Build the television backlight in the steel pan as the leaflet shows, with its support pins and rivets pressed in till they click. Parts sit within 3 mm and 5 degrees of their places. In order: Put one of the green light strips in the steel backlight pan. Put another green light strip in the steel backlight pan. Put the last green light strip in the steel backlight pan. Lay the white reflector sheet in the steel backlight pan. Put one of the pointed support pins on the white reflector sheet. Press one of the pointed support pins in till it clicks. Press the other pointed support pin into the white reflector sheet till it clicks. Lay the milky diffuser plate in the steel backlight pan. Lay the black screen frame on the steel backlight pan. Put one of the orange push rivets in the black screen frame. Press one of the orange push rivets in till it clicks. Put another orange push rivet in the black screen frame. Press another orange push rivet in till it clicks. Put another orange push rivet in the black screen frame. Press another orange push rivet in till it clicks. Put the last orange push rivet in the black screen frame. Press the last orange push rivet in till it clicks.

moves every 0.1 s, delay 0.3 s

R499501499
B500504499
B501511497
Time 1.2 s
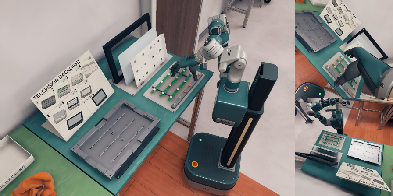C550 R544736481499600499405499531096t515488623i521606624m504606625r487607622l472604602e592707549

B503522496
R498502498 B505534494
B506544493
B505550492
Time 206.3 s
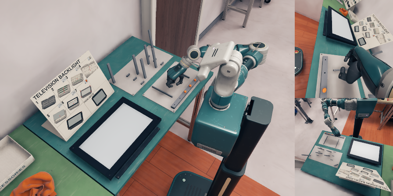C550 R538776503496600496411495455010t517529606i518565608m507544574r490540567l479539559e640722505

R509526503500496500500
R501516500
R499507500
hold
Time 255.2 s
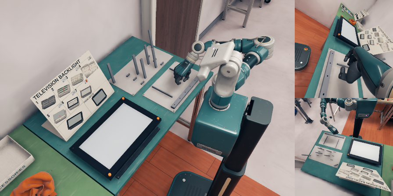C550 R548774509493600495422491438010t517529607i518565608m506543574r490541566l478539560e642710503

R537501541e501504499
R537501541e498506503
R534505538
R529514533
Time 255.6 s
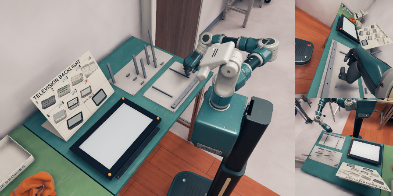C550 R564775527493600495422491438010t517529607i518565608m506543574r490541566l478539560e645710499

R520524522
R509531511
R501533502
R499530499
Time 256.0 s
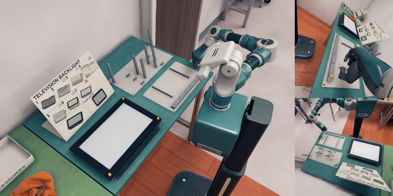C550 R578777543493600495422491438010t517529607i518565608m506543574r490541566l478539560e644712501

R500521499
R500510499
hold
hold
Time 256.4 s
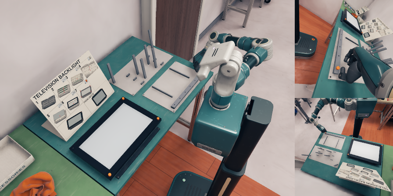C550 R580790546494600495422492438010t517529607i518565608m506543574r490541566l478539560e640714505

hold
hold
hold
hold
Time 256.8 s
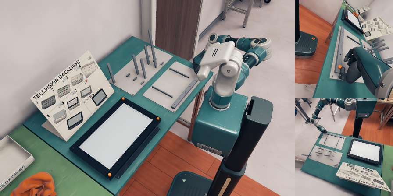C550 R580792546494600495422492438010t517529607i518565608m506543574r490541566l478539560e640714505

R499500499
R498500498
hold
R499501499
hold
R500502499
R500506499
R500512499
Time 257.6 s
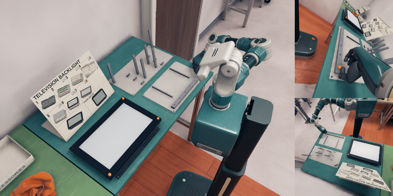C550 R580792546494600495422492438010t517529607i518565608m506543574r490541566l478539560e640714505

R500514500
R499513499
R499511499
R500509499
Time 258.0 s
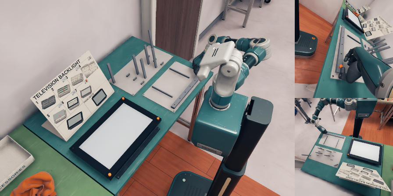C550 R580795546494600495422492438010t517529607i518565608m506543574r490541566l478539560e639714505

R500506499
hold
hold
Rt501504501i500495500
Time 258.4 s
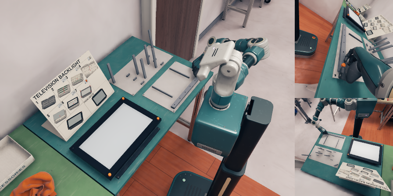C550 R580799546494600495422492438010t517529606i518565608m506543574r490541566l478539560e638715507

hold
Ri500495500
Rt500502501i500495500
Rt500498501i501495500
Rt500498500i500499499
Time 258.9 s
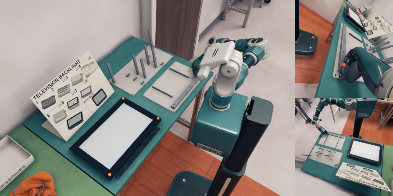C550 R580799546494600495422493438005t517532606i518561608m507543574r490541566l478539560e638715507

Rt501501499i501498498m500500498r500500499l501500498
Rm500500497r500500497
Ri500498499m500500497l501500497
Rt500501500i500497499m500500497r500500497
